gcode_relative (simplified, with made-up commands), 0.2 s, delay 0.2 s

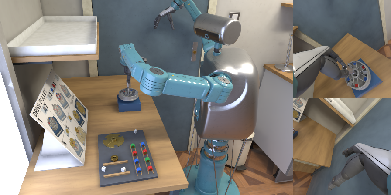R 418 -366 383, 0 0 -100, 100 0 0, 96, tips 15 -12 123, 21 106 124, 4 106 125. L 544 54 174, 0 0 -100, -38 92 0, 9, tips 15 -30 124, 16 -63 125, 7 -45 63. Base. Camera 215 1153 694, 17 -86 -48, -98 -21 2

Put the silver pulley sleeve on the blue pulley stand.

T2 G91 G1 X-0.7 Y-0.7 Z-6.5 A0.0 B0.0 C0.0 S0.0
